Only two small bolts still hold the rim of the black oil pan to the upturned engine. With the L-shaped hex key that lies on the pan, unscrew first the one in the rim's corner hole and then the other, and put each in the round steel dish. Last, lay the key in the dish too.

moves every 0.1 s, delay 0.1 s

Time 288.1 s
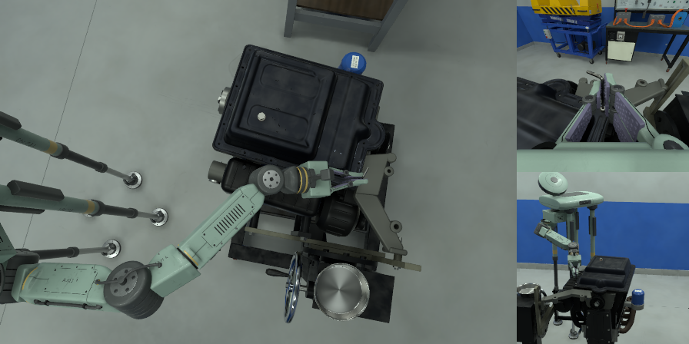C580 R560716285594531516516501401004e433682217

R500500499499479499500e495490488
R500502501499481499500
R500503501499483500500
R501499500500486500500
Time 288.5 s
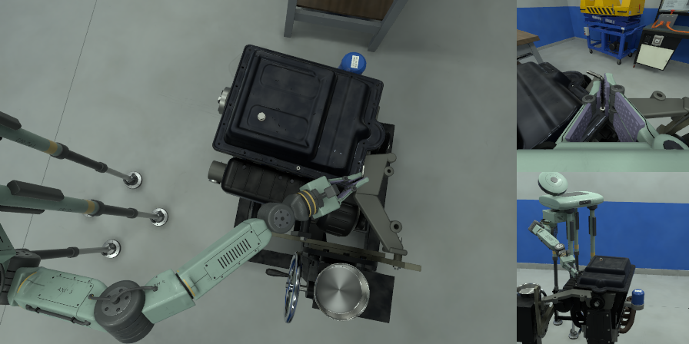C580 R560716284584531545547500412004e431676218

R501498500500487500500e500497515
R501498499500487500500
R501499499500487500500
R501498500500486499500
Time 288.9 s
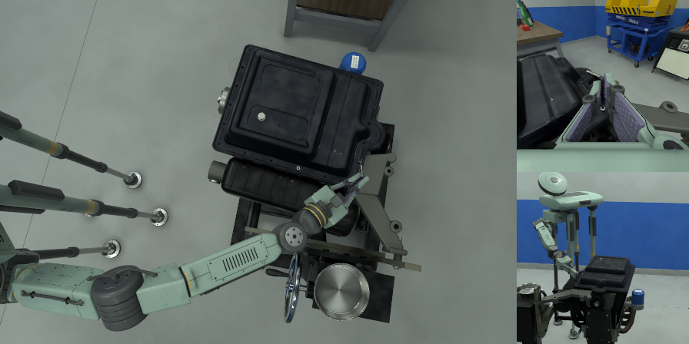C580 R561716284573531561564501423004e432677222

R501497500500489499500
R500494499
R500493500500506500500
R500495501500520500500
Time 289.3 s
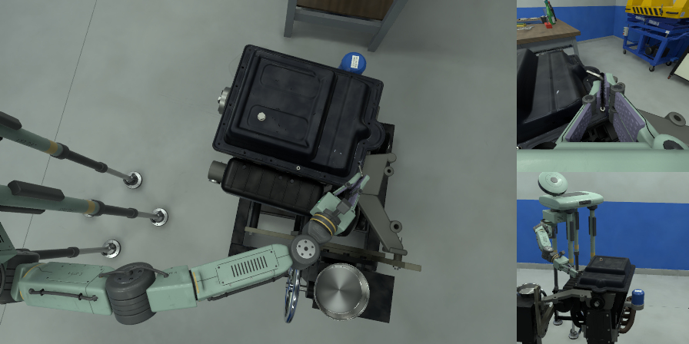C580 R561714283565531569572500431004e433680222

R500497502500530500500
R498500502499534500500e495488492
R498501502499535501500
R499500502500536500500
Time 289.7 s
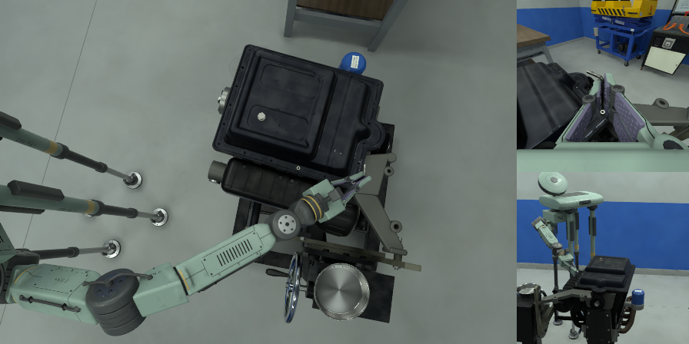C580 R561713284588531536538500407004e430673221

R500500503500539500500e508518543
R500499504500542499500e510537558
R498502502499533500500e507538553
R498504500499520500500
